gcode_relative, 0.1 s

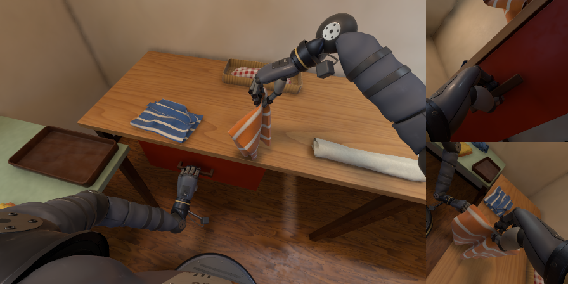R 574 -15 1049, -1 1 -100, -1 100 1, 0, tips 18 44 122, 22 60 125, 4 59 125, -12 55 122, -27 56 109. L 488 185 697, 91 2 -42, -42 1 -91, 3, tips 16 -34 123, 20 -54 125, 4 -50 123, -12 -56 121, -27 -60 109. Base. Head 15 52. Camera 124 19 1407, 59 16 -79, 26 -97 0

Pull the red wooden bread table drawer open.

T2 G91 G1 X-1.2 Y0.0 Z0.0 A0.0 B0.0 C0.0 S0.0
T2 M100 (middle) 0.6 1.5 -0.5
